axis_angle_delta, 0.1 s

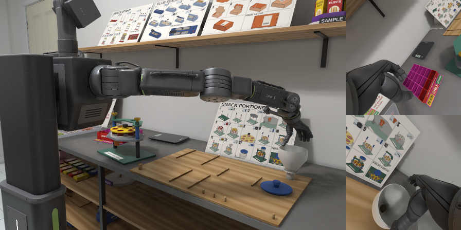R 527 -691 152, 0 0 -100, 92 -40 0, 81, tips 13 -28 93, 18 106 93, 3 107 94, -11 108 91, -25 102 73. L 503 364 332, 0 0 -100, -92 39 0, 32, tips 12 -17 105, 20 -62 106, 5 -61 105, -8 -34 55, -18 -33 50. Base. Camera -536 -783 420, 85 51 -16, 52 -86 1

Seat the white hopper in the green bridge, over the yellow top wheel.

right position: -0.1 0.0 -0.7; thumb: 0.0 0.0 -0.1; index: 0.0 0.0 0.0; middle: 0.0 0.0 0.0; little: 0.0 0.0 -0.1
left position: 0.0 0.0 0.0; gripper: 3.2; thumb: 0.0 0.0 0.0; middle: 0.0 0.0 0.0; ring: 0.0 0.0 0.0; little: 0.0 0.0 0.0
base: 0.0 0.0 0.0
